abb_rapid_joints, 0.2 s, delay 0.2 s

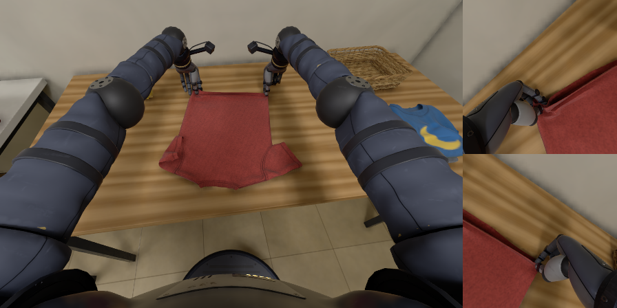R joints 84 1 -84 12 82 -64 13, 753 -140 22, -28 7 -96, 96 0 -28, 0, tips 13 45 122, 17 53 124, 6 45 63, -10 43 56, -22 41 51. L joints 84 1 -82 14 80 -65 14, 753 139 22, -27 -7 -96, -96 0 27, 0, tips 15 -53 119, 28 -55 125, 3 -58 125, -13 -52 122, -28 -55 110. Torso joints 593. Base. Head 0 55. Camera 122 0 493, 57 0 -82, 0 -100 0
T_ROB_R: MoveAbsJ [84.3,0.8,-83.9,12.3,82.0,-64.5,13.2], vmax, fine, tool0;
T_ROB_R: g_MoveTo 0.0;
T_ROB_R: Set_thumb [12.6,44.9,121.8];
T_ROB_R: Set_index [16.8,52.8,124.2];
T_ROB_R: Set_middle [6.5,45.2,63.1];
T_ROB_R: Set_ring [-10.1,43.0,56.3];
T_ROB_R: Set_little [-21.7,41.4,51.3];
T_ROB_L: MoveAbsJ [84.0,1.5,-82.1,14.0,79.5,-64.6,14.5], vmax, fine, tool0;
T_ROB_L: g_MoveTo 0.0;
T_ROB_L: Set_thumb [15.2,-53.4,118.7];
T_ROB_L: Set_index [27.7,-55.1,125.2];
T_ROB_L: Set_middle [3.4,-58.1,125.4];
T_ROB_L: Set_ring [-12.7,-52.1,121.8];
T_ROB_L: Set_little [-28.0,-54.6,109.6];
Set_torso [592.9];
Set_base [0.0,0.0,0.0];
Set_head [-0.1,55.0];

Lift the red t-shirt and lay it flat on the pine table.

T_ROB_R: MoveAbsJ [84.0,4.3,-84.9,19.8,80.7,-64.1,18.1], vmax, fine, tool0;
T_ROB_R: g_MoveTo 8.3;
T_ROB_R: Set_thumb [15.6,29.0,124.4];
T_ROB_R: Set_index [14.5,63.4,125.2];
T_ROB_R: Set_middle [6.5,44.2,73.1];
T_ROB_R: Set_ring [-10.1,41.3,61.9];
T_ROB_R: Set_little [-21.8,40.1,56.6];
T_ROB_L: MoveAbsJ [83.5,5.9,-83.3,23.4,77.9,-64.0,20.1], vmax, fine, tool0;
T_ROB_L: g_MoveTo 18.8;
T_ROB_L: Set_thumb [15.2,-25.9,125.2];
T_ROB_L: Set_index [19.8,-61.9,124.8];
T_ROB_L: Set_middle [4.4,-61.3,125.5];
T_ROB_L: Set_ring [-12.7,-60.9,121.7];
T_ROB_L: Set_little [-27.8,-63.6,109.5];
Set_base [-0.1,0.0,0.0];
Set_head [-0.1,54.9];
